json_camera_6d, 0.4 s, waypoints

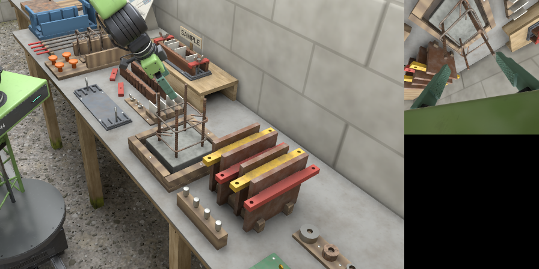R -103 -157 1255, 40 54 74, -26 -70 66, 103. Base. Camera 950, 5 -79 -61
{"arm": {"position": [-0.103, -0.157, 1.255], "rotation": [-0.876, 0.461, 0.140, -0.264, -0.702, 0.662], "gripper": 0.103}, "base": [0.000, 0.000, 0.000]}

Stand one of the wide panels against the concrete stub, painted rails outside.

{"arm": {"position": [-0.035, -0.123, 1.233], "rotation": [-0.846, 0.527, 0.079, -0.353, -0.665, 0.658], "gripper": 0.038}, "base": [0.000, 0.000, 0.001]}
